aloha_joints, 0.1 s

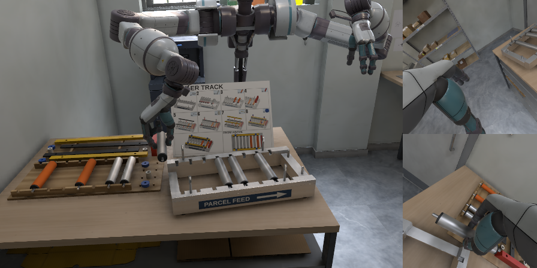R joints 117 46 -111 85 72 -93 126, 792 -393 1021, 0 12 -99, 7 -99 -12, 12, tips 21 36 153, 23 81 155, 9 55 79. L joints 37 69 5 135 66 -94 40, 525 378 1179, 0 0 -100, -100 0 0, 119, tips 21 14 152, 30 -130 154, 6 -130 154. Torso joints 511. Base. Camera 1812 -271 1512, -91 1 -42, 4 100 -5
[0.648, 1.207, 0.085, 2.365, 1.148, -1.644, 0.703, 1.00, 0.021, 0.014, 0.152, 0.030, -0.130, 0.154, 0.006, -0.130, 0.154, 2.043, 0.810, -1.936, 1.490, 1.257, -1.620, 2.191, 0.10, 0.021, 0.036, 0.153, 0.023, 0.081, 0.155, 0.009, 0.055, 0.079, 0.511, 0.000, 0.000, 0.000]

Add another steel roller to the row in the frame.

[0.642, 1.206, 0.090, 2.365, 1.148, -1.642, 0.702, 1.00, 0.021, 0.014, 0.152, 0.030, -0.130, 0.154, 0.006, -0.130, 0.154, 2.025, 0.740, -1.905, 1.461, 1.292, -1.617, 2.214, 0.00, 0.023, 0.057, 0.147, 0.026, 0.060, 0.149, 0.009, 0.055, 0.079, 0.511, 0.000, 0.000, 0.000]
